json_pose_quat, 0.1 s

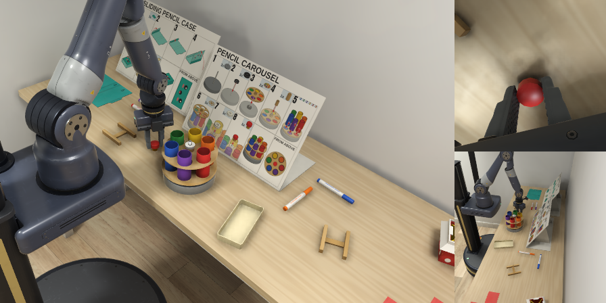R 371 53 25, -1 0 -100, 91 -41 -1, 29. Base. Camera -305 -831 907, 59 50 -63, 69 -72 7
{"arm": {"position": [0.371, 0.053, 0.025], "rotation": [0.000, -0.838, -0.545, 0.004], "gripper": 0.029}, "base": [0.000, 0.000, 0.000]}

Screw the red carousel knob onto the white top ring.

{"arm": {"position": [0.372, 0.052, 0.036], "gripper": 0.023}}
